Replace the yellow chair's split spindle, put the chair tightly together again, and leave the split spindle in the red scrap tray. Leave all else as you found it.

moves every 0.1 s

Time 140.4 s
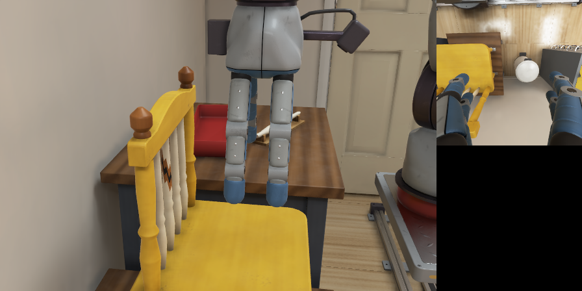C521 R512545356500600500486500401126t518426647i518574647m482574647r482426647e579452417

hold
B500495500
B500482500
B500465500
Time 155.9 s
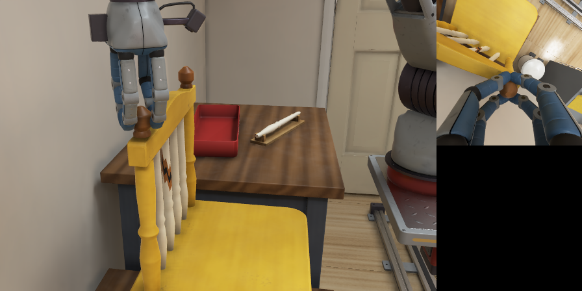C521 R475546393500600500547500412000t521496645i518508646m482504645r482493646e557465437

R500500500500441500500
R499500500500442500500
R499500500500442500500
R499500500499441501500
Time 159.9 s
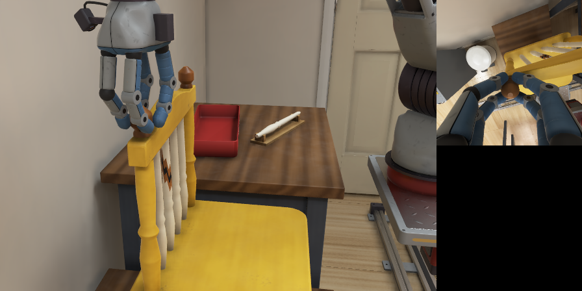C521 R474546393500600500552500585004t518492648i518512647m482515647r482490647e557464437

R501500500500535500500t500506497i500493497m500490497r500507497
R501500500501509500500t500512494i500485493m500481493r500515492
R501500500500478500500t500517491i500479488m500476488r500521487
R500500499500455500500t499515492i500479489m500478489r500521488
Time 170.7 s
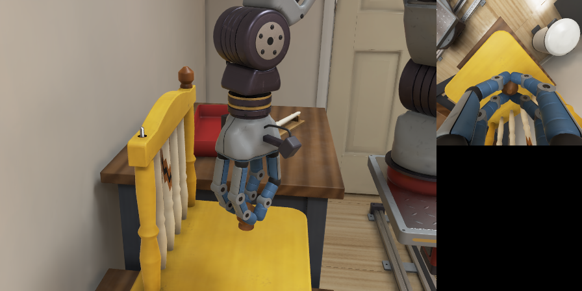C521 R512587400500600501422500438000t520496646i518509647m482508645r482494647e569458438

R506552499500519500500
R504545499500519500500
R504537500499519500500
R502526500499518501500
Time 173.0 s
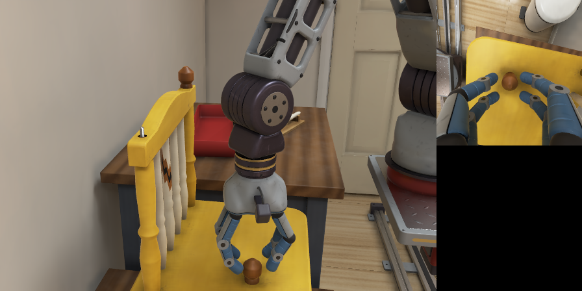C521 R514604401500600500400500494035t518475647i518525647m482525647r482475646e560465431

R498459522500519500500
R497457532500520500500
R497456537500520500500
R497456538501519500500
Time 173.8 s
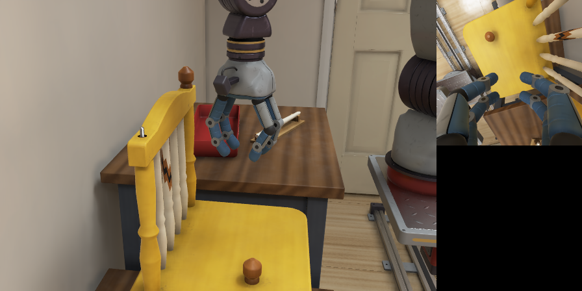C521 R511567430500600500412500548035t518475647i518525647m482525647r482475646e582450455

R487455533500519500500
R484455532500520500500
R482455531501520500500
R480457531501519499500
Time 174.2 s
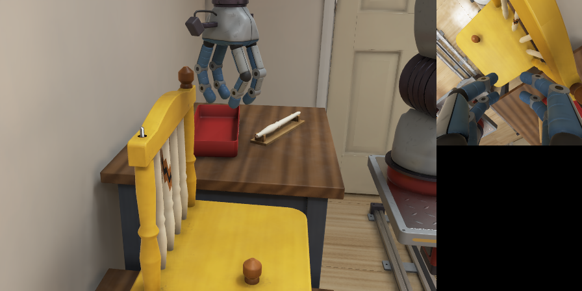C521 R504549443500600500429500571035t518475647i518525647m482525647r482475646e589448461

R477461531501519499500
R472469532501519500500
R467480533501519500500
R464489532500517500500
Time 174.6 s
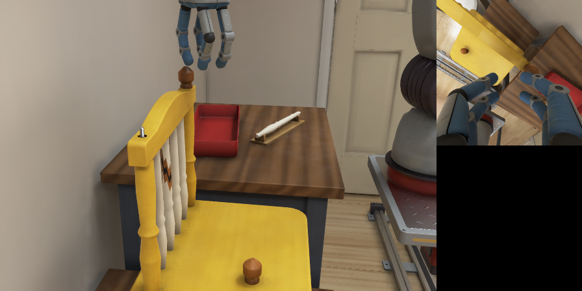C521 R492537456501600500451500587035t518475647i518525647m482525647r482475646e585449464

R470496524500513500500
R481498515501509500500
R491499507
hold
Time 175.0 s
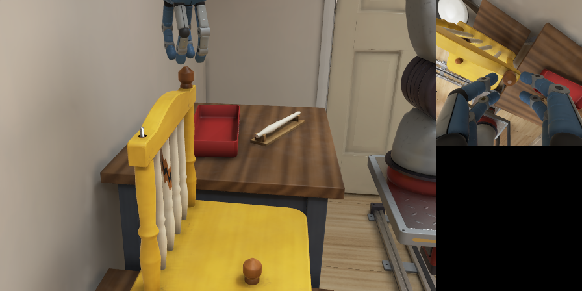C521 R485536462501600500461500592035t518475647i518525647m482525647r482475646e577451465

R500500500500500501500
R500500500
hold
hold
hold
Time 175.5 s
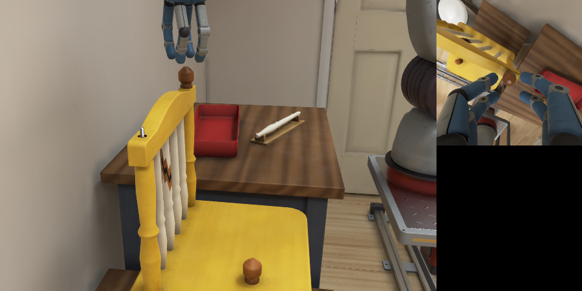C521 R485536462500600500461500592035t518475647i518525647m482525647r482475646e577451465

R500504500500502500500t500503500i500497500m500497500r500503500
R500509500500506500500t500504499i500495499m500494499r500505499
R500517500500511500500t500501500i500499500m500499500r500501500
R500522500500513500500t500503500i500497500m500497500r500503500
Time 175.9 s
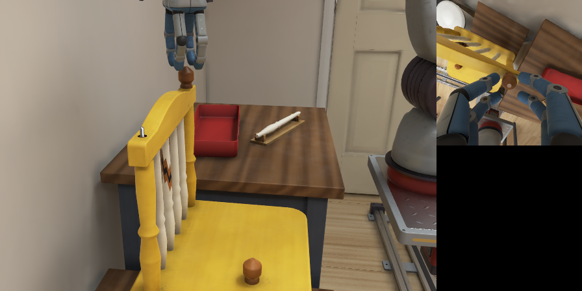C521 R485541462500600500471500596029t518478646i518522646m482522646r482478646e576451465

R500520500500512500500t500504501i500496501m500496501r500504501
R500513500500509500500
R500506500500508500500t500505500i500495500m500495500r500505500
R500502500500508500500t500506500i500494500m500494500r500506500
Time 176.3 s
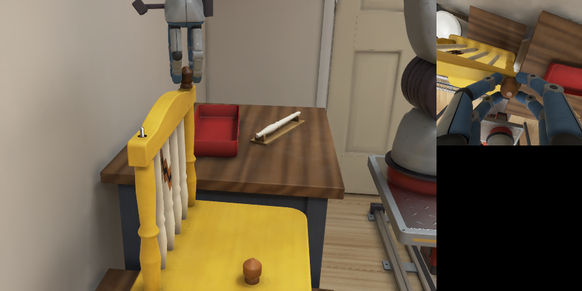C521 R485546462500600500483500599020t518482647i518518647m482518647r482482647e574452465

Rt500506500i500494500m500494500r500506500
Rt500505500i500495500m500494500r500505500
R500500500500499500500t500505500i500494500m500494500r500506500
Rt500503500i500494500m500498500r500506500
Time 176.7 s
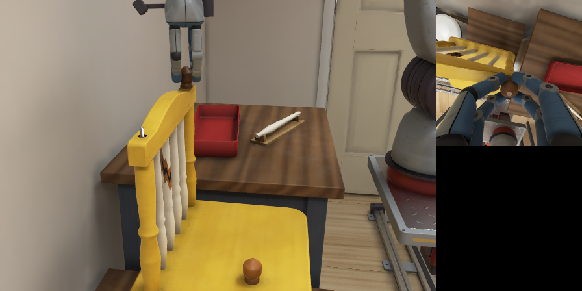C521 R485546462500600500486500599006t518489647i518511647m482512648r482488647e574452465

R500500500500498500500t500500499i500494499m500499499r500501499
R500500500500495500500i500493499
R500500500500477500500t500508497i500490495m500488495r500511495
R500500500500457500500t500515494i500483491m500480491r500520491
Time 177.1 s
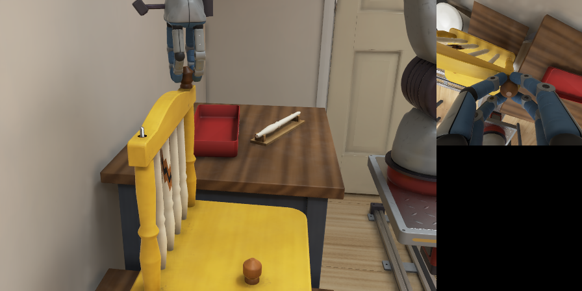C521 R485546462500600500465500594002t519491646i518508647m482509646r482490646e574452465

R500500500500446500500t500513495m500482492r500519492
R500499500500444500500t500511495i500483492m500483492r500518492
R500499499499444500500t499511494i500481490m500482491r500519491
R500499499499444500500t499513494i500479489m500480490r500521490
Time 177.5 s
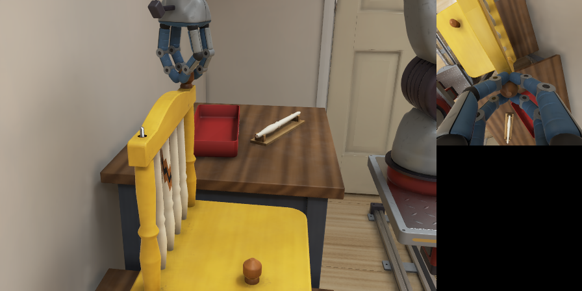C521 R485546462500600500409500541000t520494645i518508646m482506646r482493646e574452465

R500499499500444500500t499513493i500478488m500479489r500521489
R500499500500444500500
R500499500500444500500r500521489
R500499500499444500500
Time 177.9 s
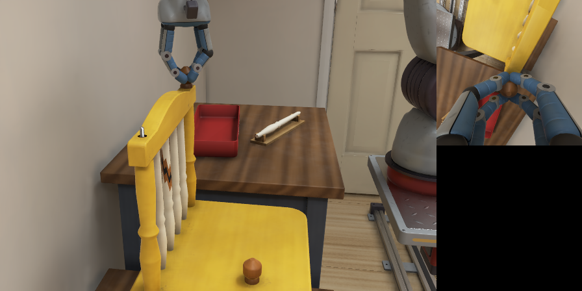C521 R485546462500600500404500473000t520494645i518507646m482506645r482493646e574452465

R500499499500444500500
R501499499500444500500
R501499500500444500500
R501499500499444500500
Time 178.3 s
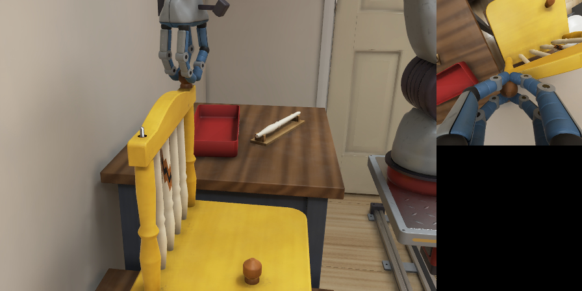C521 R485546462500600500461500408000t520495645i518507646m482505645r482493646e574452465

R500499500500444500500
R500499500500444500500
R500499500500444500500
R500499500500444500500
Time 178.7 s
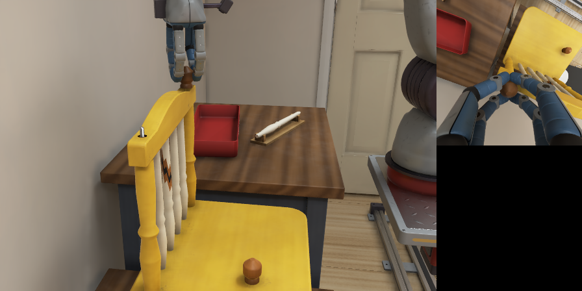C521 R485546462500600500539500408000t520495645i518507646m482505645r482493646e574452465

R500499500500444500500
R500499500500444500500
R500499501499444500500
R500499501499448501500
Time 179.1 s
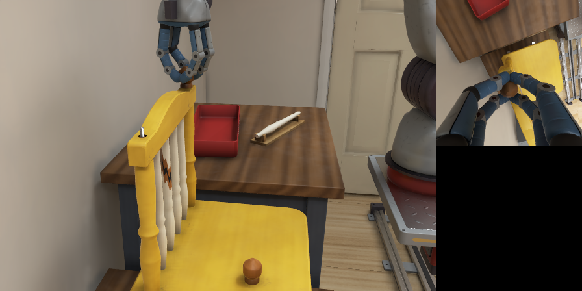C521 R485546462501600500593499463000t520495645i518507646m482505645r482493646e574452465

R499500500500467501500t499506496i500486492m500488493r500513493
Rt499494500i500501498m500503499r500498499
Rt499486502i500511501m500513501r500488501
Rt499485502i500513501m500515501r500486501
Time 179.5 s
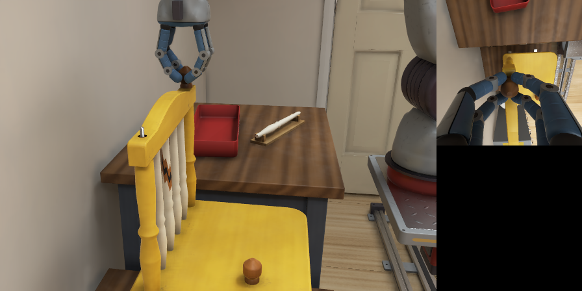C521 R485546462500600500598500482012t519485646i518513646m482513646r482487646e575452465

Rt499488501i500513501m500515501r500486501
R501500500t499496501i500507501m500507501r500494501
Rt499500500i500501500m500501500r500499500
Rr500501500
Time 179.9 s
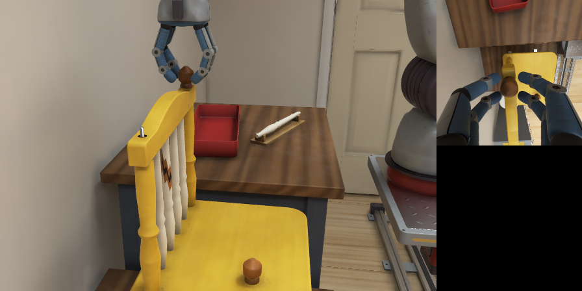C521 R485546462500600500598500482027t518479647i518522647m482522647r482479647e575452465

R500500500500512499500t500501500m500498500
R500500500500534499500i500499500
R499500500500552500500
R500500500500558500500
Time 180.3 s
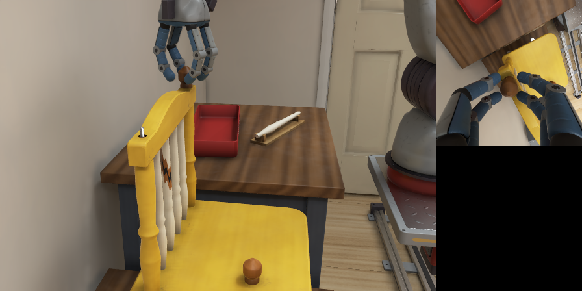C521 R485546462500600500576500435025t518479647i518521647m482520647r482479646e574452465

R500500500500558500500
R500500500500558500500
R500500500500559500500
R500500500500559499500
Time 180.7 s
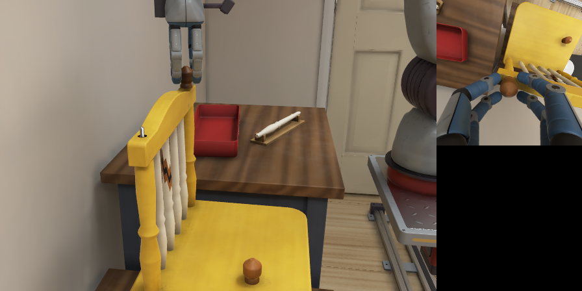C521 R485546462500600500514500401025t518479647i518521647m482520647r482479646e575452465

R500500500500558499500
R500500500500558500500
R500500500500559500500
R500500500500559500500
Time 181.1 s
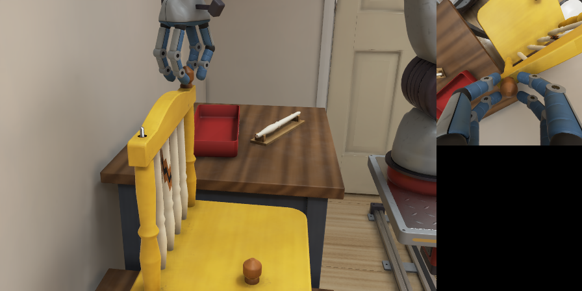C521 R485546462500600500428500430025t518479647i518521647m482520647r482479646e575452465

R500500500500558499500
R500500500500558500500
R500500500500558500500
R500500500500559500500
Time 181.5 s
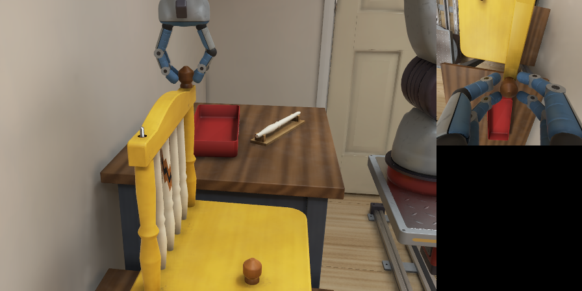C521 R485546462500600500400500506025t518479647i518521647m482520647r482479646e575452465

R500500500500559499500
R500500500500558499500
R500500500500558500500
R500500500501559500500
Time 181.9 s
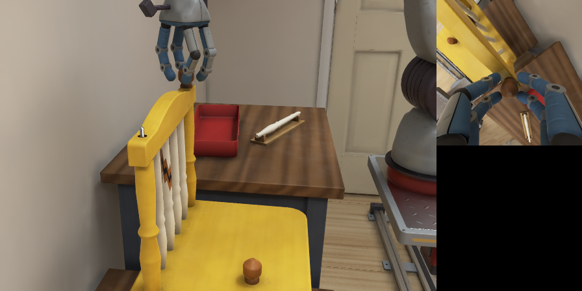C521 R485546462500600500437500578025t518479647i518521647m482520647r482479646e574452465

R500500500501559500500t500504500i500496500m500497500r500503500
R500500500500558500500t500505500i500495500m500495500r500505500
R500500500500558500500t500505500i500495500m500495500
R500500500500558500500t500505500i500495500m500495500r500505500
